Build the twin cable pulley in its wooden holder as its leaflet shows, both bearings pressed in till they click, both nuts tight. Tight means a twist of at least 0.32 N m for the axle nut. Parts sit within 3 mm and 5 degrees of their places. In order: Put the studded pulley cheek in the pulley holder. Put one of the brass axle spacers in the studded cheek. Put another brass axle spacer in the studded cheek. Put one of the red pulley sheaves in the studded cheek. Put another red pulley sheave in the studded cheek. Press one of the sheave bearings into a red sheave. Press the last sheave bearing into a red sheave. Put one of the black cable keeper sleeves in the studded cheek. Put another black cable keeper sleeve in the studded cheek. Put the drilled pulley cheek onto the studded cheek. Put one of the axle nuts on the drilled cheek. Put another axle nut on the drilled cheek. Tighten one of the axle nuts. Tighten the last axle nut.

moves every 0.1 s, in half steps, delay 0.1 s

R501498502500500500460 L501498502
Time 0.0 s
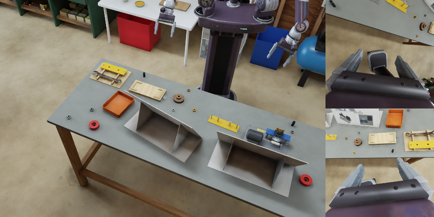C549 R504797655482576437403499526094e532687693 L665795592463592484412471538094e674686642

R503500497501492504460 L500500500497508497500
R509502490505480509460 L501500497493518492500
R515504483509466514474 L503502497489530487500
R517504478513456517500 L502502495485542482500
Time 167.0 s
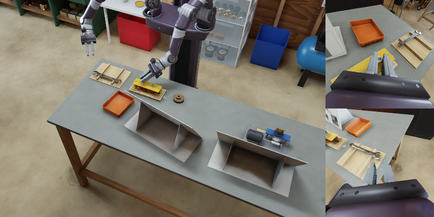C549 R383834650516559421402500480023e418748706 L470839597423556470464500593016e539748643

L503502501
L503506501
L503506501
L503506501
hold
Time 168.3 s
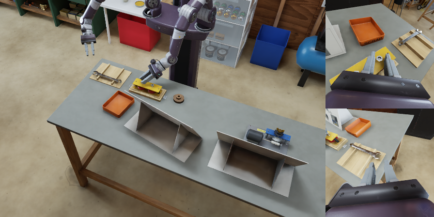C549 R383834650516559421402500480028e418748706 L470841597423556471464500593028e538749642

R512496493503506497500 L503484501
R529496480507518491500 L507458497500498500500
R549494466514528486500 L533454479500492500500
R570494454523536482500 L572470453500482500500
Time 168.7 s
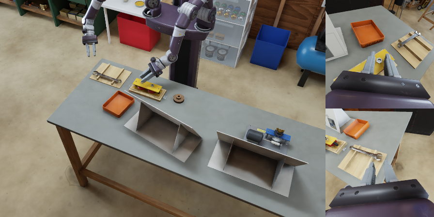C549 R387834647512561422401505489028e420745705 L471835596423556469463500593028e539746643

R585494444531542486500 L600488432500474500500
R598496437539542489500 L614496422500470500500
R604494436541538495500 L617498419500468500500
R607492438540534499500 L617500421500468500500
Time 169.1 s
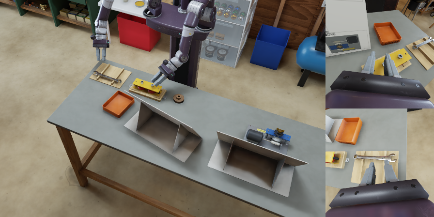C549 R408833633494580441404512525028e441728689 L495833579431556454444500583028e551742640

R601494444537530501500 L606498429500470500500
R584494451529524502500 L584498444499476498500
R573494455522522502500 L568498455497480499500
R564494460518520502500 L556498461497484499500
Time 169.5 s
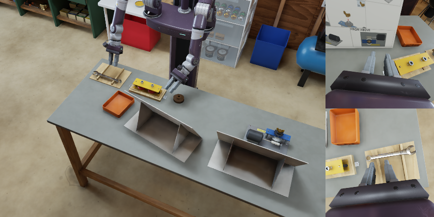C549 R425832623484590460410503544028e453722678 L513833568439556444432500573028e557742637

R555494466515520501500 L543498473500488500500
R549496471510520498500 L531498481500490500500
R547498471510518498500 L527500486500492500500
R549494471509518496500 L525498486499492498500
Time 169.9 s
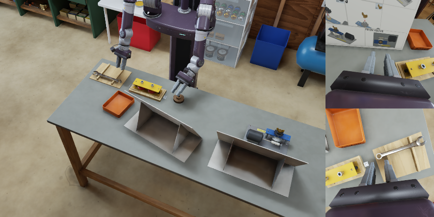C549 R437831616478594473418498558028e461717665 L521833562444556439426500567028e561743635

R569494461512528491500 L527496486499492498500
R591492448516542485500 L525496486500494500500
R601492444515546477500 L515500490500496500500
R593492447513544473500 L507500495
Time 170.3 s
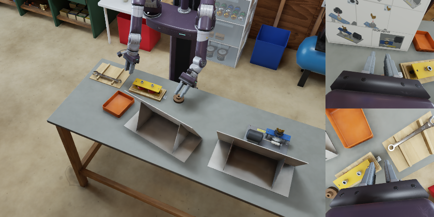C549 R453830606481597488434496575028e471720658 L526833559448556436423500563028e563743635

R574492459510536475500
R557492470507528478500
R537494479504518483500
R524496484503512486500
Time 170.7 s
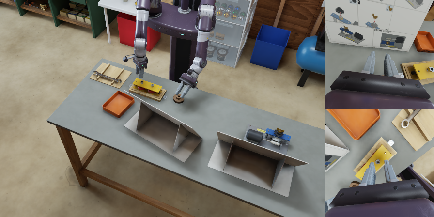C549 R469828598495600499454499589028e476727653 L527833558448556436422500563028e563743634

R512498491
hold
R499498503499502498500
hold
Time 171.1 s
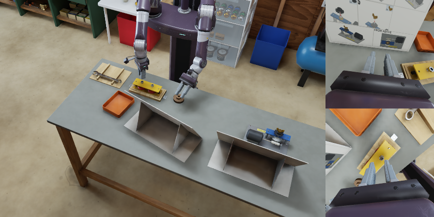C549 R471828596500600500457500590028e477729651 L527833558448556436422500563028e563743634

hold
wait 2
R497498503
R495500504 L497496503
R495500504
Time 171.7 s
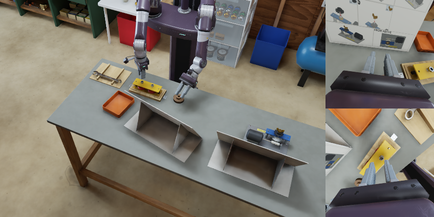C549 R471828596500600500458500591028e476729651 L527833558448556436422500563028e563743634

hold
hold
R499498503
R499500503
R500518506499500503500 L499498503
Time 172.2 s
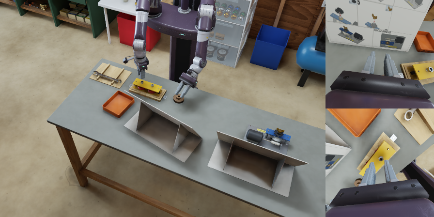C549 R470829597500600500458500591028e476729651 L526833558448556436422500563028e563743635

R501540508
R502546510
R501542508500502500500
R502532506
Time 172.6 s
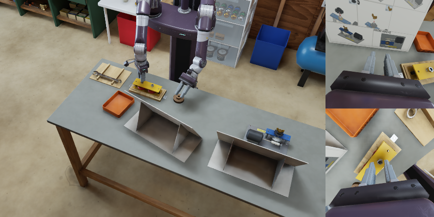C549 R471837598499600500458500591028e476732649 L526833558448556436422500563028e562743635

R501522502
R499514503
R500510504
R499506503
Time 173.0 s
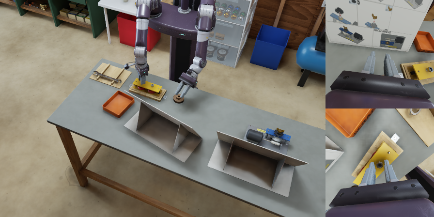C549 R471842598499600500458500591028e476736647 L526833558448556436422500563028e562743635

hold
hold
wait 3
R501496504
hold
